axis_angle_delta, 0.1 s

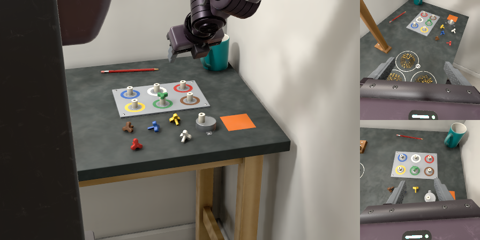R 402 -352 201, 70 3 -71, 12 -99 8, 62. L 402 82 205, 35 -72 -60, -91 -42 -2, 110. Camera -745 -58 708, 84 -20 -50, -24 -97 -1

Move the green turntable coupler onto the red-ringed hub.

right position: 4.5 0.8 -1.6; rotation: 0.12 0.80 0.59 5.1; gripper: 5.5
left position: 0.0 0.0 0.0; rotation: -0.68 -0.72 -0.10 0.1
